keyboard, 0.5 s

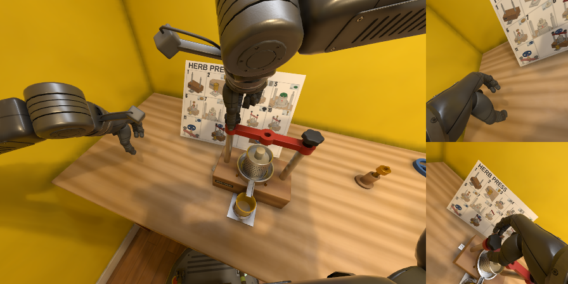R 48 227 276, 0 100 0, 22 0 98, 45, tips 15 17 124, 24 76 125, 7 77 125, -10 40 64, -22 39 57. L -233 345 297, 0 100 0, 8 0 -100, 52, tips 15 -13 125, 24 -80 126, 7 -80 125, -10 -40 66, -22 -40 60. Base. Head -5 45. Camera 488, 0 76 65, 100 -1 0

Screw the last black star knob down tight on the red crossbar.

R> f1 s1 k1 q55 ring 0 0 1 little 0 0 2
